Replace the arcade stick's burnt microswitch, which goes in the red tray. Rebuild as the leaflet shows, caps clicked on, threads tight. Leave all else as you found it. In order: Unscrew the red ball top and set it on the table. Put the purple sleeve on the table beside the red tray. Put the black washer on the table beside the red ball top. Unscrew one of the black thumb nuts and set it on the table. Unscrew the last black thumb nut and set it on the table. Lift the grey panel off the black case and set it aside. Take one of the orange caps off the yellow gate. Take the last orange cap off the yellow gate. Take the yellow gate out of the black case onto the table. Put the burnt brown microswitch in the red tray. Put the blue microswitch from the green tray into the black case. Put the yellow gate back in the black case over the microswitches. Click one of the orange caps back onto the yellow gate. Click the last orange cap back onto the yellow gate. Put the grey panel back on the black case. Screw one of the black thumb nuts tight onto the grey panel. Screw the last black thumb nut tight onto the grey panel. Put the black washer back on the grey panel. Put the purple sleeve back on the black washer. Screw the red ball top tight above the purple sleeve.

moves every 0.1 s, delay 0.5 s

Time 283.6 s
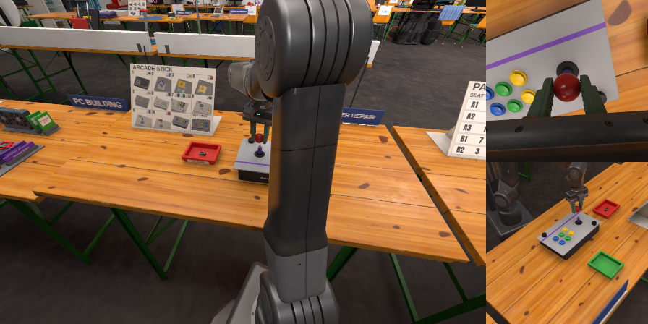C541 R510607400500600499409501541034e513512316

R500499498
hold
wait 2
R503503504
R505507508
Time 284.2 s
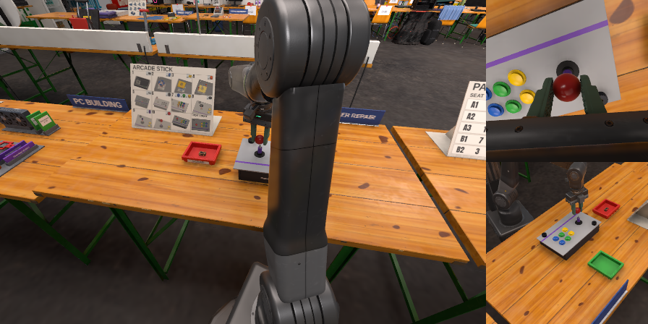C541 R510607400500600500409500541034e513511315

R503508507
R501507502
R501506499
R501506499
R501506499
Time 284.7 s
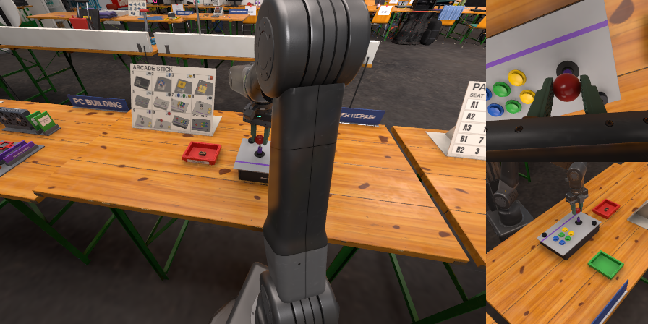C541 R511608402500600500409500541034e513512318

R500505499
R500502499
hold
hold
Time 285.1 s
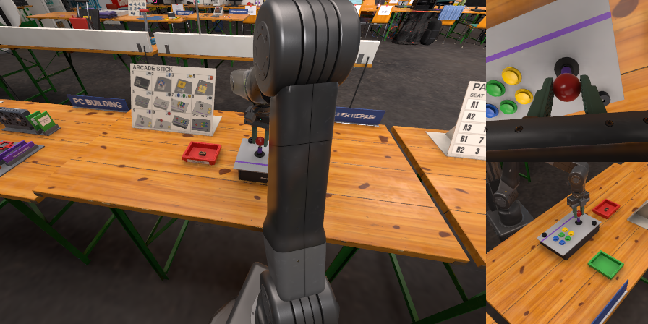C541 R511612403500600500409500541034e513513320

R500501499500522501500
R500501499500544501500
R500501499500551500500
R500501499500552500500
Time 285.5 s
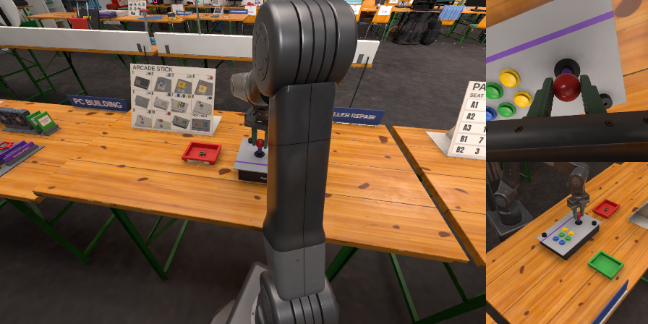C541 R511613403500600500409500541034e513513320

R500501499501553501500
R500501499501553500500
R500501499500553500500
R500501499501553500500
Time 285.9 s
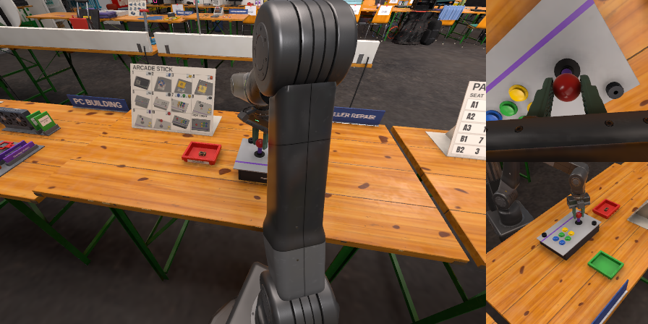C541 R511613403500600500440500580034e513513320

R500501500501553500500
R500501500501553500500
R500501500501553500500
R500501500501552500500
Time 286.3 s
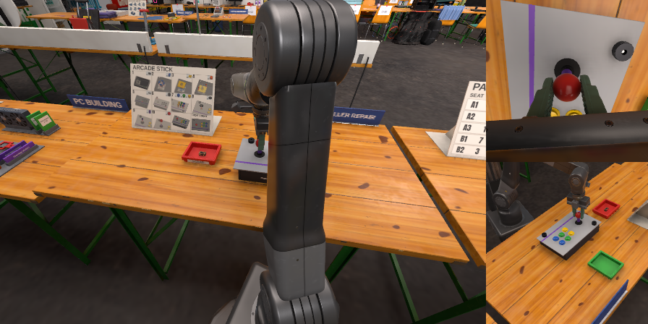C541 R511613403500600500516500599034e513513320

R500501500501552500500
R500501500500553500500
R500501500500553500500
R501501500501553500500
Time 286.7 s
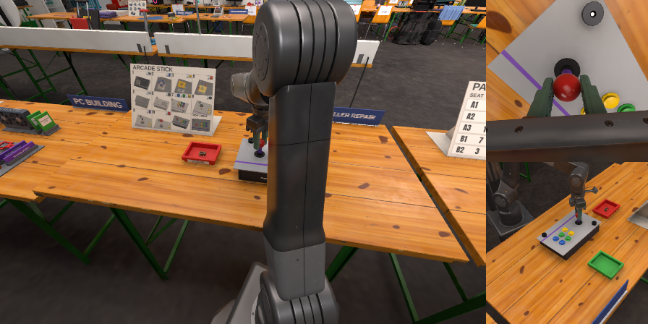C541 R511613403500600500581500558034e513513320

R501501500501553500500
R501501500500553500500
R501501500500553500500
R501501500500553500500
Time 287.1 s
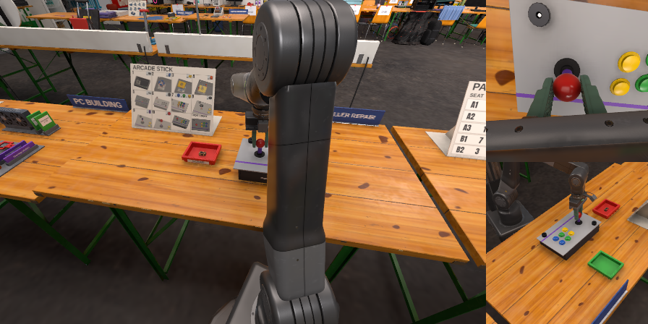C541 R511614403500600500599500483034e513513320

R501501500500552500500
R501501500500552500500
R501501500500553500500
R501501499500550500515
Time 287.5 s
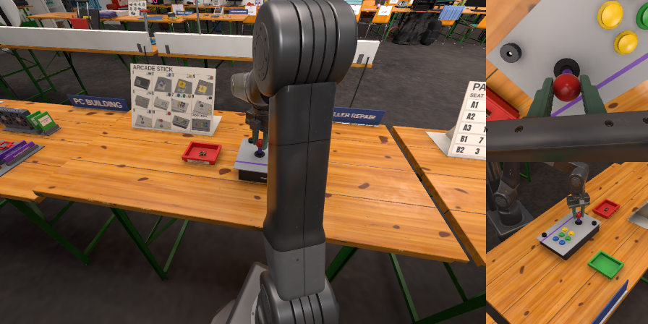C541 R511614403500600500557500418034e513513320

R501501499500533500513
R501501499500514500500
R501501499500504500500
hold
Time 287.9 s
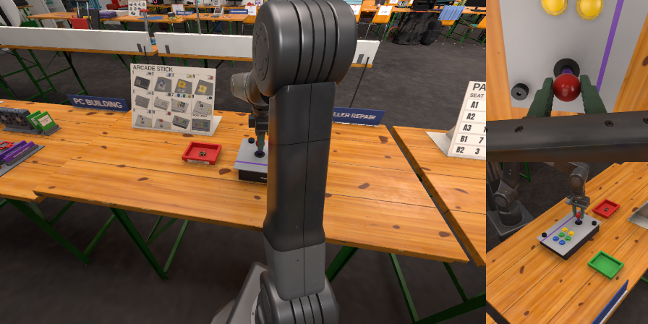C541 R511614403500600500482500402034e513513321

hold
hold
hold
hold
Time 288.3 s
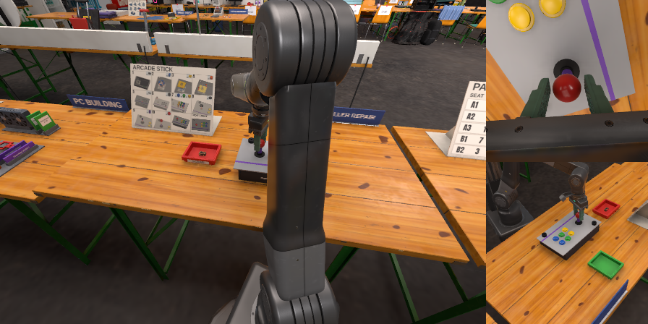C541 R511614403500600500453500411049e513513320

R500499499500478500500
R500499499500456500500
R501499499500448500500
R501499499500447500500
R501500499500447500500
R500500499500448500500
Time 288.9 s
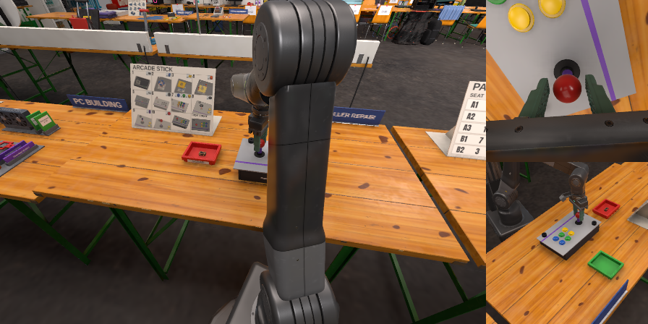C541 R511614403500600500466500406047e513513320

R500499499500448500500
R500499499500447500500
R501499499500447500500
R501500499500447500500
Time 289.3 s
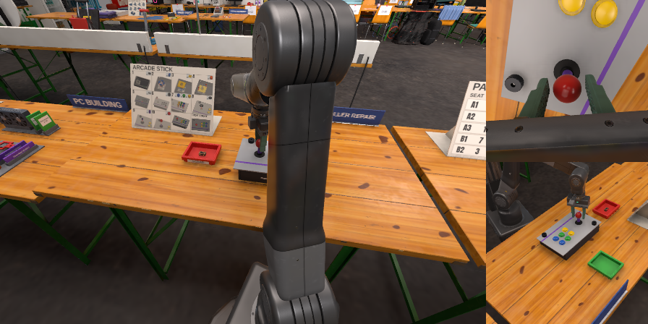C541 R511614403500600500543500410047e513513320

R501499499500448500500
R500499499500448500500
R500499499500447500500
R500500499500447500500
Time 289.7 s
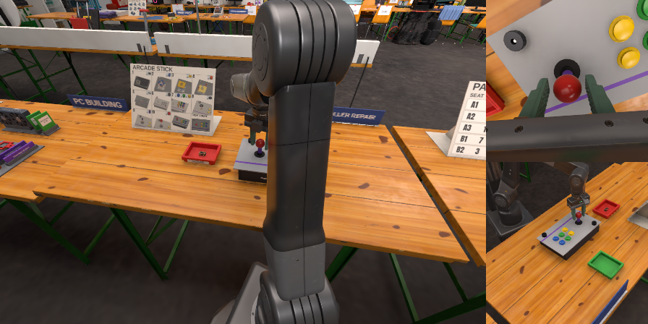C541 R511614403500600500595500468047e513513320

R501500499500447500500
R501499499500448500500
R501499499500448500500
R500499499500447500500
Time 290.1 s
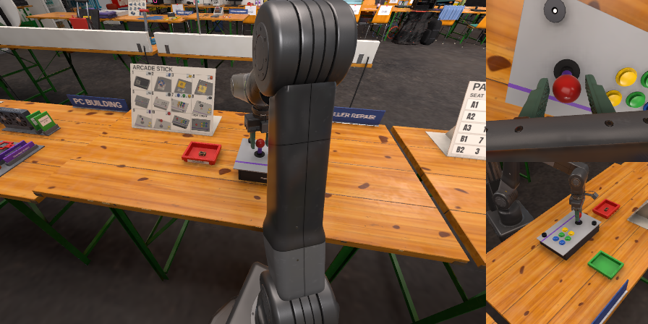C541 R511614403500600500589500546047e513513320

R500499499500447500500
R500499499500447500500
R501500499501448500500
R501500499501448500500
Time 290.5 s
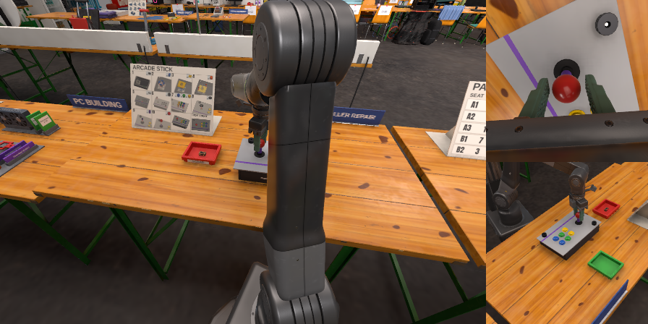C541 R511614403500600500529500596047e513513321

R501499499500447500500
R500499499500450500478
R500499499500468500500
R500499498500487500500
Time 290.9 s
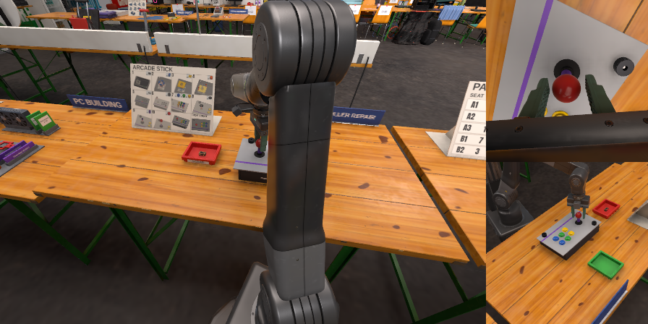C541 R511614403500600500451500587047e513513320

hold
hold
hold
hold
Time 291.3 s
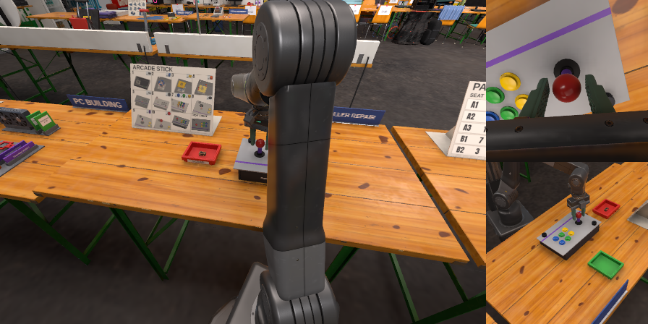C541 R511614403500600500408500538047e513513320

hold
R501499499500522500500
R501499499500544500500
R501499499500552500500
R501499499500553500500
R500499499500553500500
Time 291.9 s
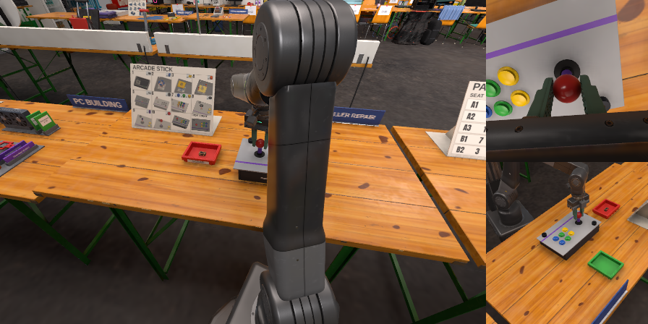C541 R511614403500600500407500535033e513513320

R500499499500552500500
R501499499500552500500
R501499499500553500500
R501499499500553500500
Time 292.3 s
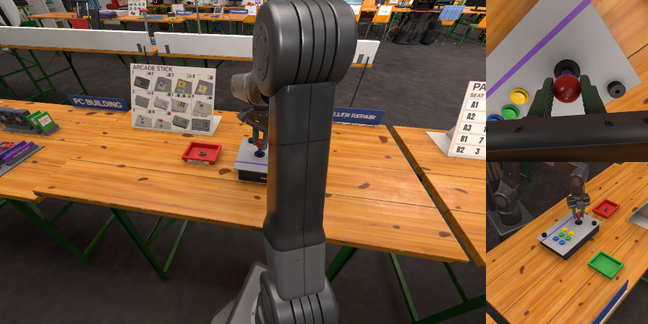C541 R511614403500600500445500584033e513513320

R501499499500553500500
R501499499500553500500
R501499499500553500500
R500499499500552500500
